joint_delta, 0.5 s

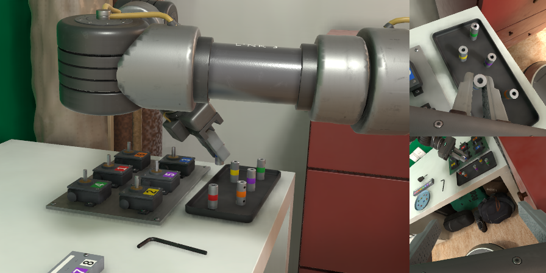R joints 97 18 -59 105 -65 17 -59, 451 77 1021, -8 81 -59, 93 -16 -34, 110. L joints 86 101 -80 104 -64 29 -125, 395 555 806, 44 -48 -76, -74 -68 0, 14. Torso joints 513. Camera -583 427 1098, 95 15 -26, 16 -99 3

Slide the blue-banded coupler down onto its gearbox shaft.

L497459539400499429601486
